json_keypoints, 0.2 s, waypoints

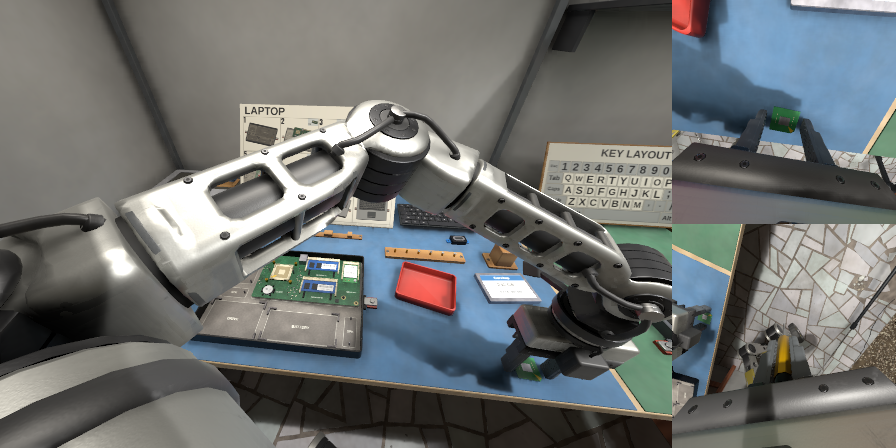R 290 -290 195, 0 0 -100, -39 -92 0, 16. L 413 -101 12, 0 0 -100, 44 -90 0, 47. Base. Head 36 39. Camera 109 50 423, 63 46 -63, 59 -81 0
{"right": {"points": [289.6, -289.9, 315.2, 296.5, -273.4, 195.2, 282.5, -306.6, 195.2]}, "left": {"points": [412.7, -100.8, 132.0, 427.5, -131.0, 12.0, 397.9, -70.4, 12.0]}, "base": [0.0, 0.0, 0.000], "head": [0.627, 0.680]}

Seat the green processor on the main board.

{"right": {"points": [289.7, -290.0, 315.3, 293.4, -280.8, 195.3, 285.6, -299.2, 195.4]}, "left": {"points": [412.7, -100.8, 131.9, 418.7, -113.0, 11.9, 406.6, -88.4, 12.0]}, "base": [0.1, 0.0, 0.000]}
